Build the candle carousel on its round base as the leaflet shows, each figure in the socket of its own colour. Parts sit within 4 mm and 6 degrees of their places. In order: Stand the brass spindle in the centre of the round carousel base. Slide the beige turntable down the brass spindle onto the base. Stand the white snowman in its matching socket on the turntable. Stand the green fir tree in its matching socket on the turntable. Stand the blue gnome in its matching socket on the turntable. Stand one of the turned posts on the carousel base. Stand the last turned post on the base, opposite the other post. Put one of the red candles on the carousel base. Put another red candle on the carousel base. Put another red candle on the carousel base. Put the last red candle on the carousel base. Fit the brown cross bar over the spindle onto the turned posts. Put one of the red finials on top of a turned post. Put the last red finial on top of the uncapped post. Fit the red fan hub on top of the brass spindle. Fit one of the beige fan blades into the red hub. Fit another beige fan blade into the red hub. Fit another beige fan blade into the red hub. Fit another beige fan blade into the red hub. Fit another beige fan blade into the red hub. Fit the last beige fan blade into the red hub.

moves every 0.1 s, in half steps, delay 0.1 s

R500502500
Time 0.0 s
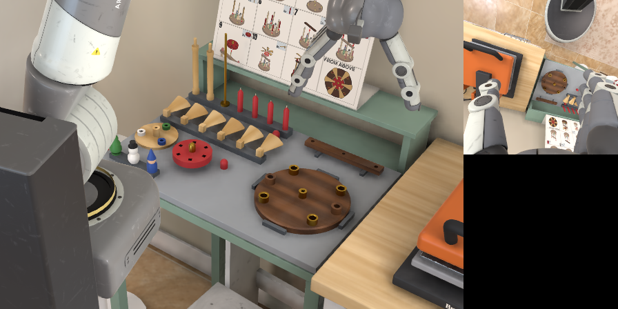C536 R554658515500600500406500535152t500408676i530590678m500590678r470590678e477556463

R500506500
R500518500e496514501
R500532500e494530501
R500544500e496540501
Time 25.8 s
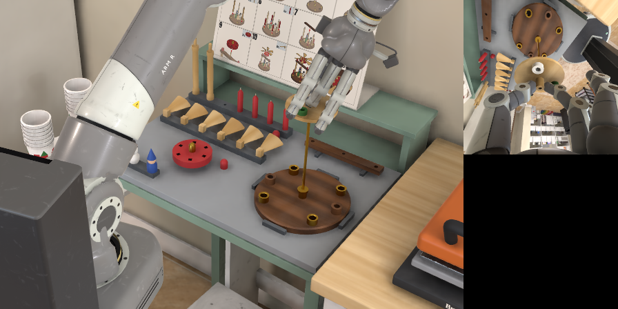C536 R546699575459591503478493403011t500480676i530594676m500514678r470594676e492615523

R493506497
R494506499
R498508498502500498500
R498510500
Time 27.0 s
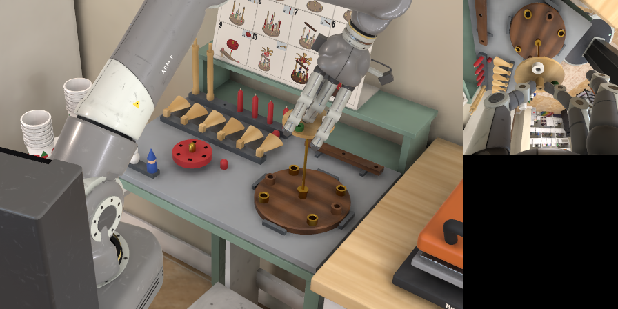C536 R545709575460591503478494403011t500480676i530594676m500514678r470594676e491616525

R500562500e511516506
R502568500
R500570500
R500570498
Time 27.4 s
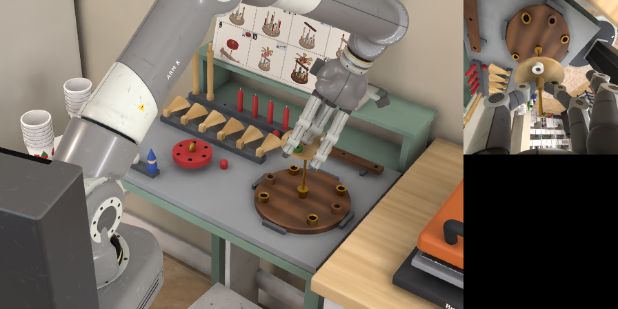C536 R545723575459591503479494403011t500480676i530594676m500514678r470594676e494621527

R500570500
R500568500500502500500
R500564498
R500554498
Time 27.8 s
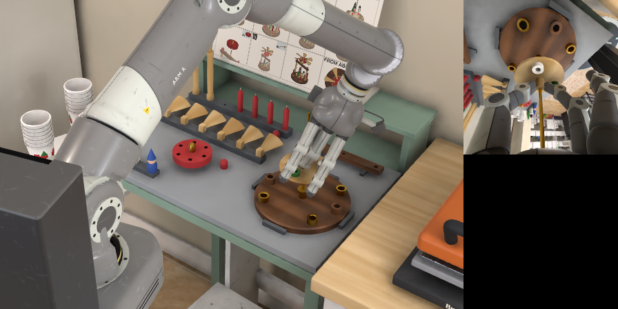C536 R545736575459591503478494403011t500480676i530594676m500514678r470594676e497628531

R500548500
R500540500
R500530500
R500522500
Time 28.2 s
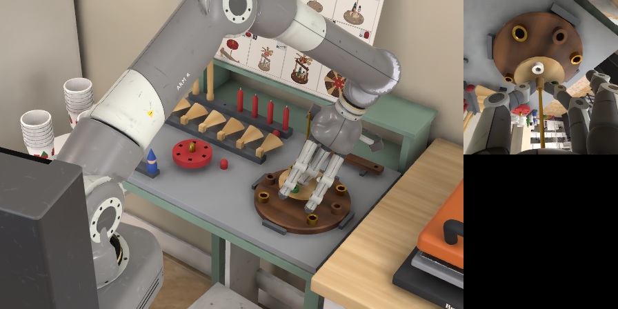C536 R545747575459591503478494403011t500480676i530594676m500514678r470594676e499633533

R500516500
hold
hold
hold
R498504500t500506498m500491497
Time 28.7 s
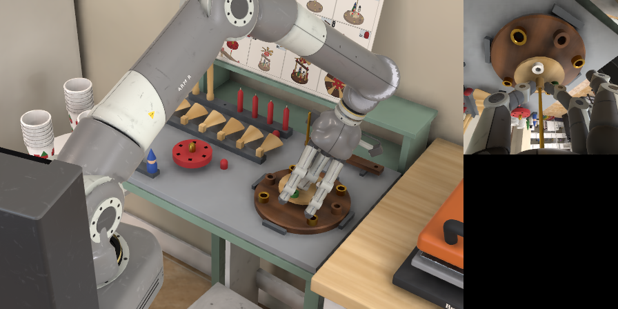C536 R545750575459591504478494403011t500480676i530594676m500514678r470594676e499635534

Rt500501500m500499500
R500504500t500498500m500501500
R500502500t500497500m500502500
R500496500t500496500m500503500
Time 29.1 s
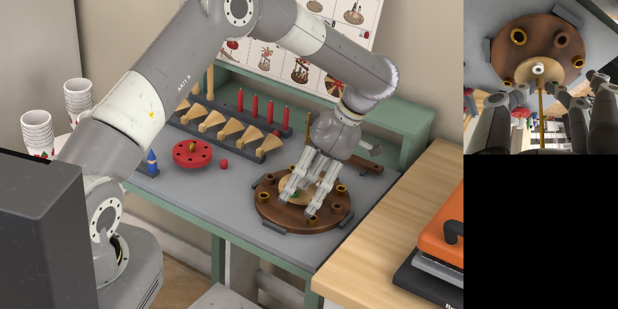C536 R545750575460591504478494403014t500479676i530594676m500516679r470594676e499635534

R500484500t500492500i500509496m500510500r500509496
R502464500t500484500i500519490m500517500r500519490
R504446497500498502500t500488500i500518490r500518490
R505436497501494504500i500516490r500516490
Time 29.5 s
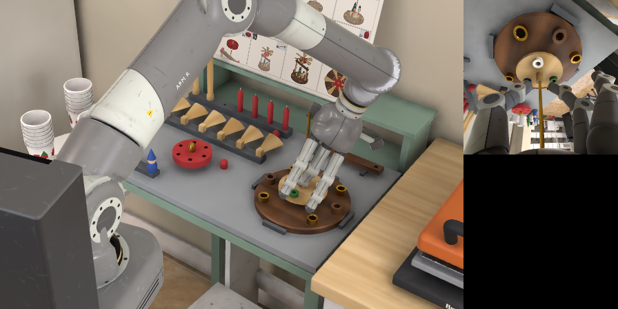C536 R545746575460591504478494403030t500471676i530603672m500525679r470603672e498633533

R502434498501492506500i500513491r500513491
R478440504501492506500i500510492r500510492
R454448513500492502500i500506495r500506495
R427460521498492500500i500503497r500503497
